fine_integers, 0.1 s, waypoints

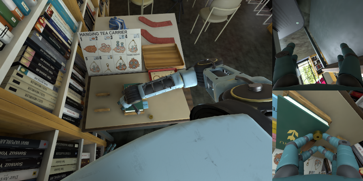R 395 -107 879, 33 7 -94, -22 98 0, 19, tips 18 -17 131, 19 18 131, -19 6 127, -19 -6 127. L 184 86 649, 24 -71 -66, 88 -12 46, 112, tips 19 66 131, 19 -66 131, -19 -66 131, -19 66 131. Base. Head -27 60. Camera 111 -31 1529, 44 -23 -87, -46 -89 0
39534,-10717,87942,-3068,27791,536,1939,1836,-1730,13061,1857,1829,13096,-1857,607,12670,-1857,-604,12665,18371,8600,64929,18733,13512,-3032,11170,1857,6609,13104,1857,-6615,13101,-1857,-6615,13101,-1857,6612,13102,0,0,0,-4747,10508

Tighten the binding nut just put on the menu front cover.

39428,-11749,87940,5667,27355,-1061,514,1856,-386,12566,1857,-103,12311,-1857,-44,12360,-1857,48,12354,18330,8545,64950,18740,13442,-2954,11170,1857,6612,13103,1857,-6616,13100,-1857,-6616,13100,-1857,6616,13100,64,26,-5,-4743,10486
